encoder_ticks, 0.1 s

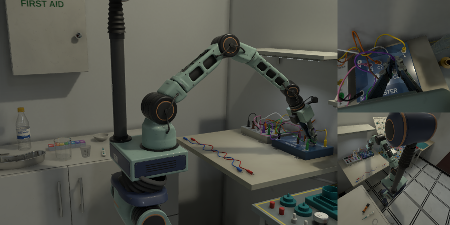R joints -3 48 -12 80 25 21 -24, 764 -56 73, 54 -2 -84, -1 -100 2, 10. Torso joints 372. Base. Camera -482 -1178 555, 41 88 -23, 91 -42 0
2018,2591,1914,2961,2334,2290,1777,10,372,0,0,2048

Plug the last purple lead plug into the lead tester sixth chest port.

2013,2612,1905,2944,2330,2313,1788,0,372,0,0,2048
